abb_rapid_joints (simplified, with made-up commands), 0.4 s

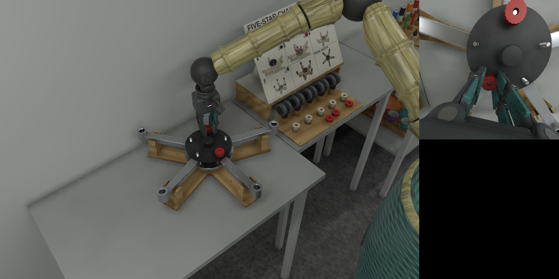R joints 125 30 47 96 -60 -66 -98, 790 -146 109, 0 1 -100, 56 83 0, 24. Torso joints 531. Camera 192 629 1033, 43 -56 -71, -82 -57 -4
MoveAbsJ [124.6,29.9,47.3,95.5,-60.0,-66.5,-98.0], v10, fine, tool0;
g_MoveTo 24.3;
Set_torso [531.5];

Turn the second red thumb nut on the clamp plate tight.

MoveAbsJ [129.0,25.4,39.3,95.3,-52.9,-61.4,-52.0], v80, fine, tool0;
g_MoveTo 15.8;
